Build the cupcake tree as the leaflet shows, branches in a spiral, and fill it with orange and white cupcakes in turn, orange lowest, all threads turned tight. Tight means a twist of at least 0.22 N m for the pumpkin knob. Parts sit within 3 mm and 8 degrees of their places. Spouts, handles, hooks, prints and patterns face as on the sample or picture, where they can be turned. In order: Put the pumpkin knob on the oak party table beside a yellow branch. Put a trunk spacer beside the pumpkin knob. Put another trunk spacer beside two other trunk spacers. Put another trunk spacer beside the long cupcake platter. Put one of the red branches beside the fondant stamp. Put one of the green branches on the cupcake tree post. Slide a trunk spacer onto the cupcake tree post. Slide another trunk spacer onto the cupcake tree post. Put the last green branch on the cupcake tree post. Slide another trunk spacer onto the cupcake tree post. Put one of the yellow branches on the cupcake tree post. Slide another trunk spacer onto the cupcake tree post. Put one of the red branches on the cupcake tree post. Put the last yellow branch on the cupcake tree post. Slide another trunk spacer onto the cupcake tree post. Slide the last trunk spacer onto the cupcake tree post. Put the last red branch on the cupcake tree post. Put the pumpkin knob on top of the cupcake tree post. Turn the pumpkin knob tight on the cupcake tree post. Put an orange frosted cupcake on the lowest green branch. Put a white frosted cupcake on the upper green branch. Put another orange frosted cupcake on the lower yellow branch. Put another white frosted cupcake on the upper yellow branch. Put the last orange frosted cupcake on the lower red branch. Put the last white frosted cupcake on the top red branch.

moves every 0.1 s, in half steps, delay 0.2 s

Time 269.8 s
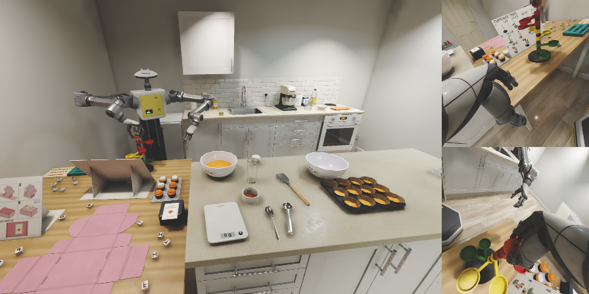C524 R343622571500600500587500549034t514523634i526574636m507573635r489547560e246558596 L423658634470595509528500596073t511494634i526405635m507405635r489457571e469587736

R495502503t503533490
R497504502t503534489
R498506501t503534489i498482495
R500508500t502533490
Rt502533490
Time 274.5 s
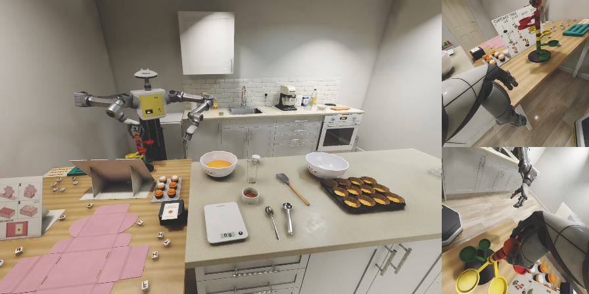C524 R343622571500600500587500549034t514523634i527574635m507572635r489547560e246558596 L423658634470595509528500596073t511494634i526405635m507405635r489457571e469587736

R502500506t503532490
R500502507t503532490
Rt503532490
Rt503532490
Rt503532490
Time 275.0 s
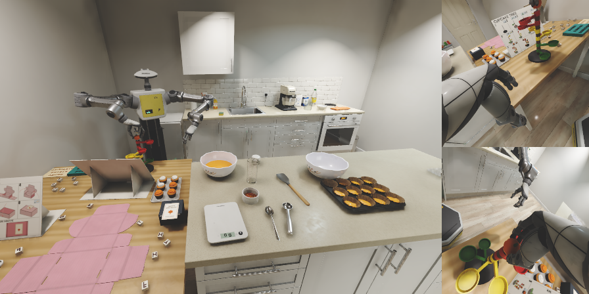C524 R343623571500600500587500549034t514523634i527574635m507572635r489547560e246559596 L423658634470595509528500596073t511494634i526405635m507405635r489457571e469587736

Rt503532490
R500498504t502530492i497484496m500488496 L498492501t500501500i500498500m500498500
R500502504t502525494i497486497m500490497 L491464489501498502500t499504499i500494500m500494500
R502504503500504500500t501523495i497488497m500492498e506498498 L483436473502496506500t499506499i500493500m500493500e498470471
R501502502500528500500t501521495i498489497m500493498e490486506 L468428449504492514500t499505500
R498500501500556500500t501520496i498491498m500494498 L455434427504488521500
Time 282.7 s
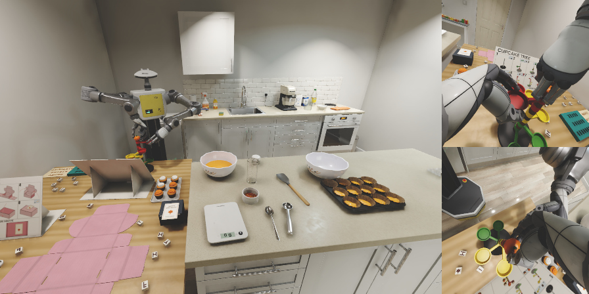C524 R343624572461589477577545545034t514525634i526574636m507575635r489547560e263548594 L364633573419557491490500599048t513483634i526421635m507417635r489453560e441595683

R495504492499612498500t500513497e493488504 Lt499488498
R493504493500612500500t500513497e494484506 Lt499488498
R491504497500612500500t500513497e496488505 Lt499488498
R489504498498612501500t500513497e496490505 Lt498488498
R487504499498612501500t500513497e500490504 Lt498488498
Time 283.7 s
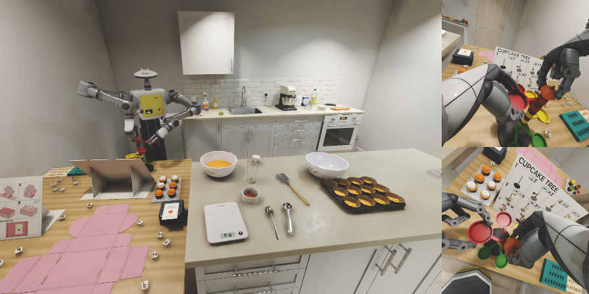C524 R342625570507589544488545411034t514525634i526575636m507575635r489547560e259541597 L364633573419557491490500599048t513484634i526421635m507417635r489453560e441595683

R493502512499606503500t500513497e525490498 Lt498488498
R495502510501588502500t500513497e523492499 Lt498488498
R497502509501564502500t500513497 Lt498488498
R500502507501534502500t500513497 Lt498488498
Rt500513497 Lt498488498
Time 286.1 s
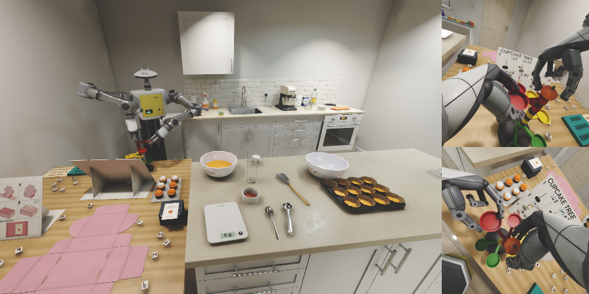C524 R343625571477589539546545424050t513518634i526584636m507584635r489543571e259543596 L364633574419558487485500599048t513483634i526421635m507417636r489453560e442599685

R504498514500390500500e513518491 Lt497488498
R501498513500390500500e516518492 Lt497488498
R499498513500390500500e516518492 Lt497488498
R496498512500390500500e516518492 Lt497489498
R494498513500390500500e516518492 Lt497489498
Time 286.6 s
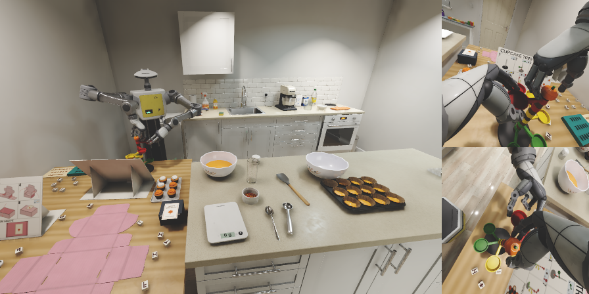C524 R343625571455589498589545503050t513518634i526584636m507584635r489543571e262547595 L364633574419557487485500599048t513483634i526421635m507417636r489453560e442599685

R493498512500388500500e516518492 Lt497489498
R492498510501388502500e515516493 Lt497488498
R492498505501390502500e513516494 Lt497488498
R491498504498390501500e511514495 Lt496489498
R489498502498388501500e505510497 Lt496489498
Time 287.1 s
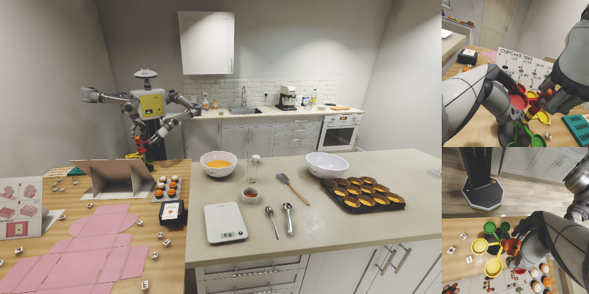C524 R343625572476590462549545575050t513518634i526584636m507584635r489543571e263550593 L364633574419557487485500599048t513483634i526421635m507417636r489453560e442599685

R488498500499390503500e505510497 Lt496489498
R490498499499390503500e505510497 Lt496489499
R492498495500390500500e501510497 Lt496489499
R495498496500396500500e496510498 Lt496489498
R496498498498412501500 Lt496488498
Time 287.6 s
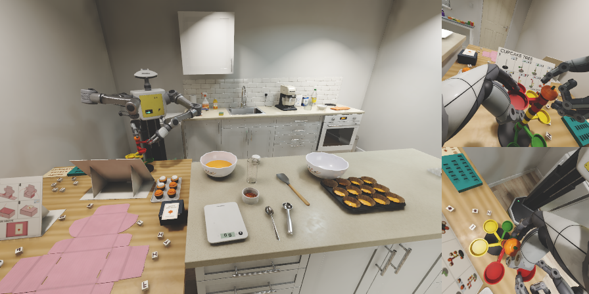C524 R342625572525589463450545574050t513518634i526584636m507584635r489543571e262553593 L364633574419557487485500599048t513483634i526421635m507417636r489453560e442600685

R499498498498436501500 Lt496488498
R500498500498466501500 Lt496488498
Lt496489498
R500498504500500500500 Lt496489498
Lt496489498i500502499
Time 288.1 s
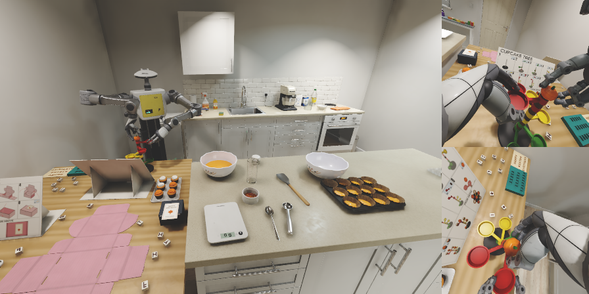C524 R341625571543589488414545524050t513518634i526584636m507584635r489543571e260554593 L364633574419557487485500599048t513483634i526421635m507417636r489453560e442599685

Lt496488498
Lt496488499
R500496504 L499498506t496489499i499502500m500509497
Lt496489499
Lt496488498
Lt497488499
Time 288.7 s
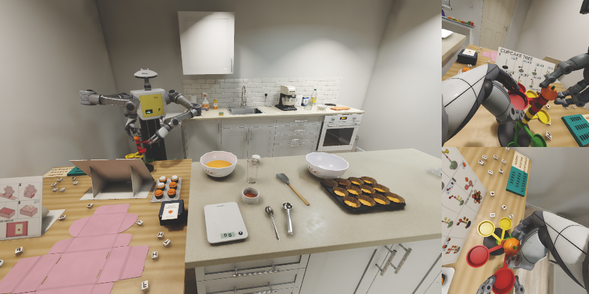C524 R341625572543589488414545524050t513518634i526584636m507584635r489543571e260554593 L364633574419558487485500599048t513483634i526421635m508417636r489453560e442599685

Lt497488499
Ri500499500m500499500 Lt496488499
Rt501504500i500495500m500496500 Lt496488498
Rt501507500i500492500m500492500 Lt497488498
Rt502510500i500490500m500490500 Lt497488498
Rt502510500i500494500m500495500 Lt496489498
Rt500499500i500499500m500499500 Lt496489498
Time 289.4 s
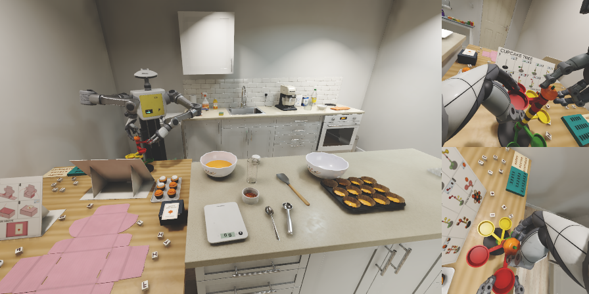C524 R342624572543589488414545524042t514521634i526580636m507580635r489543571e260554593 L364633574419557487485500599048t513483634i526421635m507417635r489453560e442599685

Rt500504499i499497499m500498499 Lt496489499
Rt500509498i499495499m500495498r500500497 Lt497488499
Rt501513497i499493498m500494497 Lt497488499
Rt501512497m500494498r500500497 Lt497488498
Rt501513497i499492498m500493498r500500497 Lt497488498
Rt501512498r500500497 Lt497488498
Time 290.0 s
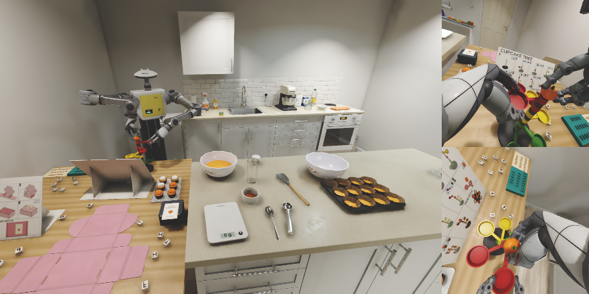C524 R341624572543589488414545524034t514525634i526575635m507575635r489543568e260554593 L364633574419557487485500599048t513483634i526421635m507417635r489453560e442599685

Rt501512498r500500497 Lt497488498
R500498504500520500500t501512498r500501497 Lt497489498
R503500508500548500500t501513498r500501497 Lt497489498
R505502508500576500500t501513498i499493499r500501497e518496498 Lt497489499
R506504510500598500500t501513498r500501498e522494498 Lt497489499
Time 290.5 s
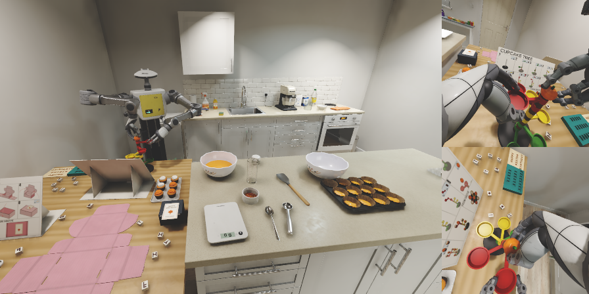C524 R341625572542589483417545534034t514525634i526575635m507575635r489544564e260554593 L364633574419557487485500599048t513483634i526421635m507417635r489453560e442599685

R508504509501608502500t501513497e522498498 Lt497489499
R509504506501612502500t501513497r500502499e519500497 Lt497488498
R509504503500612500500t501513497m500495499e513498499 Lt497488498
R510504501502612499500t501513498e512496500 Lt497488498
R509502499502610499500t501513498e507498500 Lt497489498
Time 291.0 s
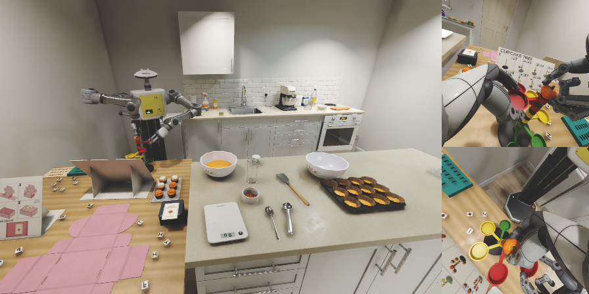C524 R342625572515589457471545584034t514524634i526574636m507574635r489545561e263552593 L364633574419557487485500599048t513483634i526421635m507417635r489453560e442600685

R508502497500610500500t501513498e503496501 Lt497489498
R507504496500612500500t501514497e501494502 Lt497489499
R504504495502612499500t501514497e497494502 Lt497489499
R501502494501610497500t501513497 Lt497489499
R500504493499610498500t501513497 Lt497488498
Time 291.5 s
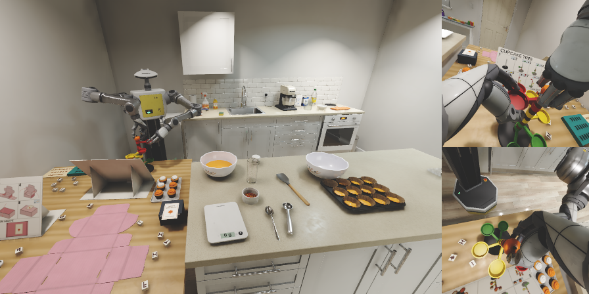C524 R344625572466589470566545559034t514524634i526574636m507574635r489546561e264550593 L364633574419557487485500599048t513483634i526421635m507417635r489453560e442600685

R498504494500610500500t501513497e493488504 Lt497488498
R496502493500610500500t501513497 Lt497488498
R494502494499610498500t501514497 Lt497489498
R491502497497612499500t500513497e494488506 Lt497489499
R490502499498612501500t500513497e499486506 Lt497489499
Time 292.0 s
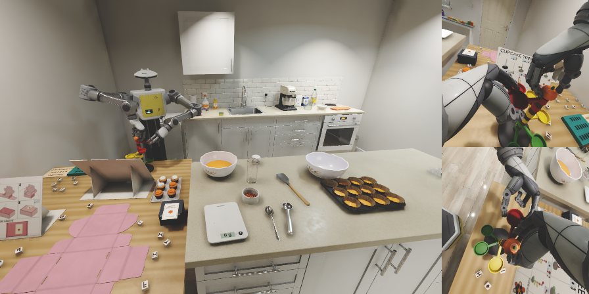C524 R344625571457589515585545472034t514524634i526574636m507575635r489546561e261546595 L364633574419557487485500599048t513483634i526421635m507417635r489453560e442599685

R490502499500612500500t500513497m500494498e500488504 Lt497488499
R489504502500612500500t500512498e502490503 Lt497488498
R489502505498610501500t500513497e507488503 Lt497488498
R490502506499610503500t500513498 Lt497488498
R489502509501612502500t500513497 Lt497489498
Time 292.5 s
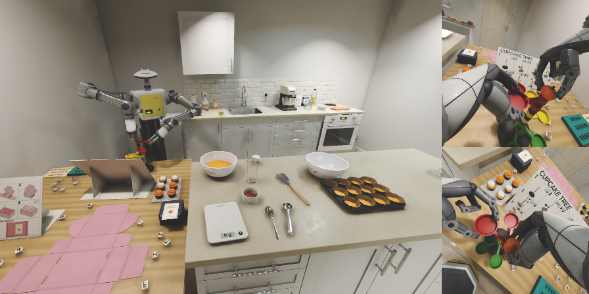C524 R343625570493589544516545412034t514525634i526575636m507575635r489546561e259542597 L364633574419558487485500599048t513483634i526421635m507417635r489453560e442600685

R490502511500610500500t500513497 Lt497489498
R491502513499610503500t500512497e524488501 Lt497489499
R494502513499598503500t500512497e529486501 Lt497489499
R498502511501578502500t500513498e525492498 Lt497489499
R499502510501548502500t500512498 Lt497488498
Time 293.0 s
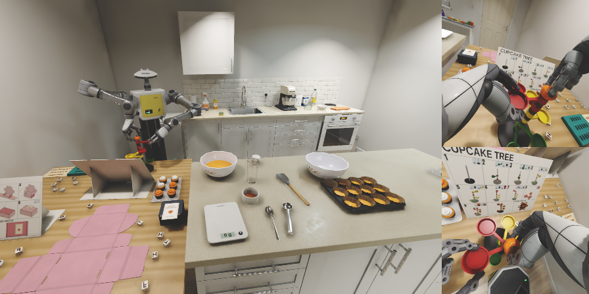C524 R342625571535589529432545442034t514525634i526575636m507575635r489546561e260539598 L364633574419558487485500599048t513483634i526421635m507417635r489453560e442600685

R502502506501520502500t500513498 Lt497488498
Rt500513497 Lt497488498
Rt500513497 Lt497489498
Rt500511498m500495499 Lt497489499
Rt500505499i499497499m500498499 Lt497489499
R502500503t500499500i500501500m500500499 Lt497489499
R503498505m500501500 Lt497488498
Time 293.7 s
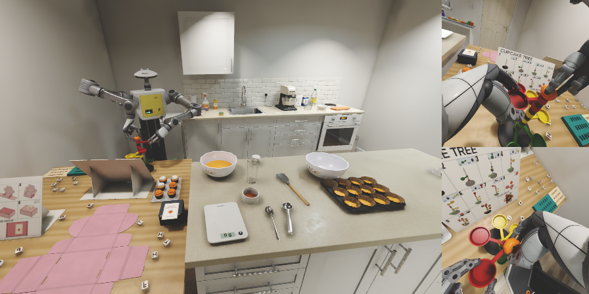C524 R341625571541589518418545465034t514525634i526575636m507575635r489546561e263537598 L364633574419557487485500599048t513483634i526421635m507417635r489453560e442599685

R502496506t500499500i500501500 Lt497488498
R502496503500478500500t500499500m500501500 Lt497488498
R503498501500450500500t500498500i500501500m500501500 Lt497489498
R505498497500424500500t499495500i500506500m500506500r500499502 Lt497489498
R508498497500402500500t499495500i499508499m500507500r500498505e495512496 Lt497489498
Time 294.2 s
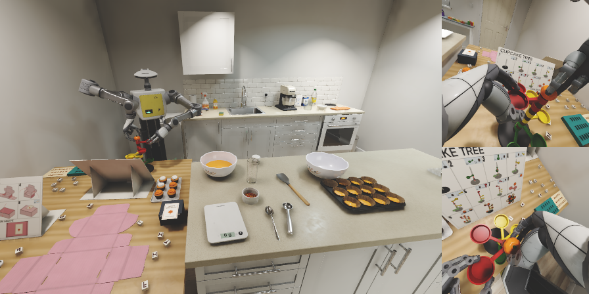C524 R342625571540589521420545460038t514523634i526577636m507577635r489546561e262537598 L364633574419557487485500599048t513483634i526421635m507417635r489453560e442599685

R509498499499392498500m500505500r500499506e495512496 Lt497489499
R509498499499390498500i500502500r500499506e494518494 Lt497488499
R510498501499390498500r500499505e498518494 L499498506t497488499
R510498505499390498500r500499504e503516493 Lt497488498
R509498506499388498500i500499500e505518492 Lt497488498
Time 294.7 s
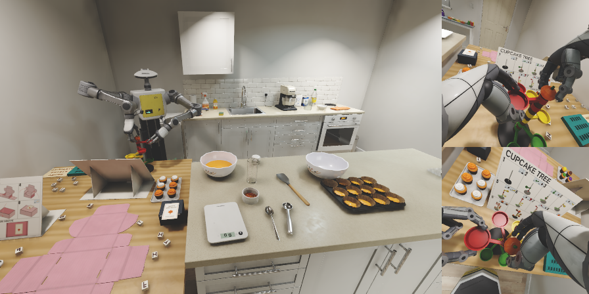C524 R342625571504589545491545411050t513518634i526585635m507584635r489544568e259540597 L364633574419557487485500599048t513483634i526421635m507417635r489453560e442600685

R508498509500388500500e509518492 Lt497488498
R506498510500390500500r500500501e512516492 Lt497489498
R508498512499390498500e513516491 Lt497489498
R504498514499388498500e513518491 Lt497489499
R501498513500390500500e516518492 Lt497489499
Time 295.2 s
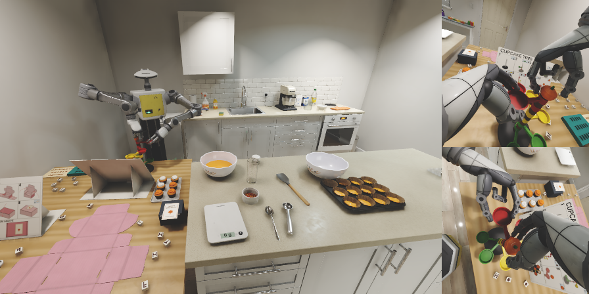C524 R343625571463589526573545449050t513518634i526584635m507584635r489544571e260544596 L364633574419557487485500599048t513483634i526421635m507417635r489453560e442600685

R499498513500390500500e516518492 Lt497488499
R499496513500390500500e518518491 Lt497488498
R496498512501390502500e516518492 Lt497488498
R495498510501388502500e519518493 Lt497488498
R494498509500390500500e513516494 Lt497489498
